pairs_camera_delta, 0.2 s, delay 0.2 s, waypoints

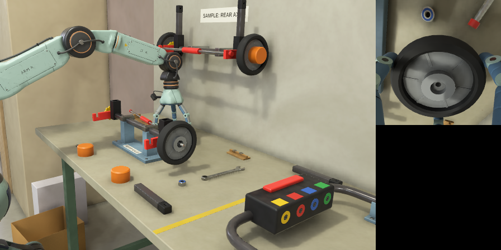R -60 6 1365, 3 98 18, 90 -11 43, 132, tips 0 -74 147, 64 37 147, -64 37 147. Base. Camera 422, 2 -97 -25

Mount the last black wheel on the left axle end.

position x=-9 y=-34 z=-9 rotation rx=-15.4 ry=-30.5 rz=-11.0 grip=-15 thumb thumb_x=+0 thumb_y=+31 thumb_z=+3 index index_x=-40 index_y=-24 index_z=+1 middle middle_x=+40 middle_y=-23 middle_z=+0 | base forward=+0 left=+0 turn_left=+0.0
